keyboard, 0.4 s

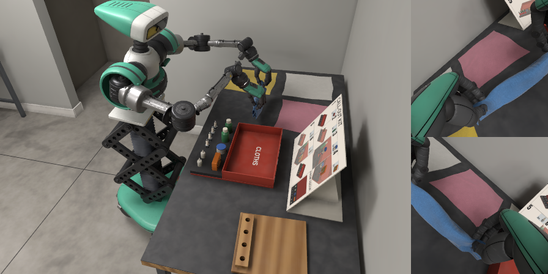R 196 870 1311, 2 100 8, 99 -1 -10, 0, tips 17 42 123, 23 58 126, 4 58 125, -13 52 122, -28 54 109. L 247 869 1488, -2 100 -8, -90 1 43, 0, tips 17 -42 123, 22 -57 126, 4 -57 125, -12 -51 122, -28 -53 109. Base. Camera 975, -3 63 78, 100 5 0

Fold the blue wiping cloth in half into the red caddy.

R> d7 r37 s2 x1 thumb 0 2 0 middle 1 -1 0 ring 0 -2 0 little 0 -1 0 L> d5 r36 s2
